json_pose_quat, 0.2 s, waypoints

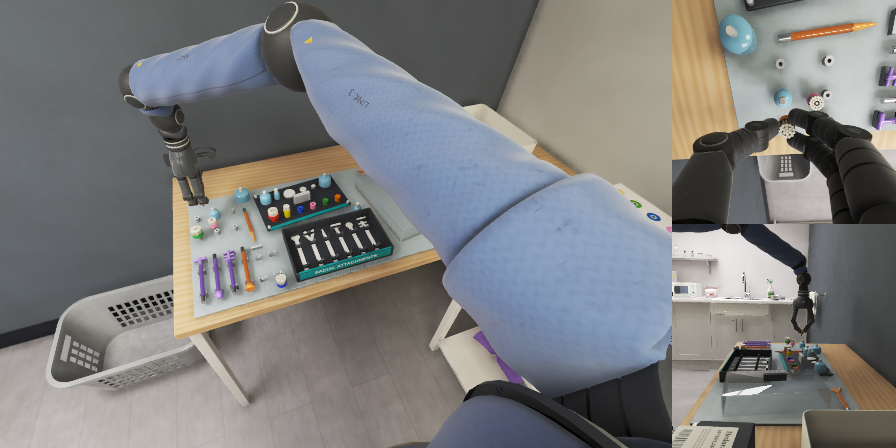R 968 72 109, 1 0 -100, -98 18 -1, 8, tips 0 -16 177, 15 14 178, -15 15 178. Camera 133 -31 765, 63 -26 -73, -38 -93 0
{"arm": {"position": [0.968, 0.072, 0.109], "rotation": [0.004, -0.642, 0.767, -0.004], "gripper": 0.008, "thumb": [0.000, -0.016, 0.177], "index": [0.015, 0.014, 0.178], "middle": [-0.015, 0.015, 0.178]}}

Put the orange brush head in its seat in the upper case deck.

{"arm": {"position": [0.957, 0.015, 0.112], "rotation": [-0.002, -0.638, 0.770, -0.001], "gripper": 0.000, "thumb": [0.000, -0.010, 0.175], "index": [0.015, 0.010, 0.177], "middle": [-0.015, 0.011, 0.177]}}
